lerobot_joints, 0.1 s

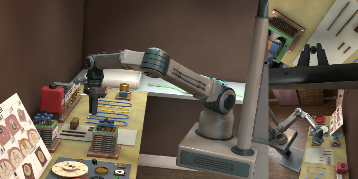R joints -57 64 -78 94 64 77 93, 591 115 969, 0 0 -100, 82 -57 0, 15. Torso joints 541. Base. Camera -163 1778 1533, 31 -92 -24, -94 -34 8
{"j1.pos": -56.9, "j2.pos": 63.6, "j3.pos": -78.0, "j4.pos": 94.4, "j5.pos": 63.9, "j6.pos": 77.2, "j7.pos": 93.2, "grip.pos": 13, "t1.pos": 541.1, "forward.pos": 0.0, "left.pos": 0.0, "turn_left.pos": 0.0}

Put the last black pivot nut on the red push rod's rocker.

{"j1.pos": -65.2, "j2.pos": 59.7, "j3.pos": -80.1, "j4.pos": 101.3, "j5.pos": 61.0, "j6.pos": 76.2, "j7.pos": 85.8, "grip.pos": 9, "t1.pos": 541.7, "forward.pos": 0.1, "left.pos": 0.0, "turn_left.pos": 0.0}
